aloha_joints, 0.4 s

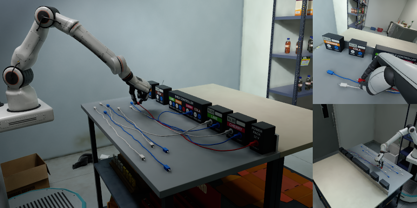R joints 42 29 103 48 41 -72, 618 -288 61, 8 37 -93, 95 -32 -4, 0, tips 21 50 177, 23 80 179, 9 62 93, -14 58 82, -30 58 74. Torso joints 528. Base. Camera -208 -1604 492, 56 78 -28, 80 -60 -4
[0.725, 0.511, 1.791, 0.846, 0.714, -1.251, 0.00, 0.021, 0.050, 0.177, 0.023, 0.080, 0.179, 0.009, 0.062, 0.093, -0.014, 0.058, 0.082, -0.030, 0.058, 0.074, 0.528, 0.000, 0.000, 0.000]

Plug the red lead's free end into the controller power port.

[0.724, 0.472, 1.729, 0.597, 0.635, -0.717, 0.00, 0.023, 0.066, 0.173, 0.026, 0.065, 0.174, 0.009, 0.063, 0.090, -0.014, 0.061, 0.079, -0.030, 0.059, 0.073, 0.527, 0.000, 0.000, 0.000]
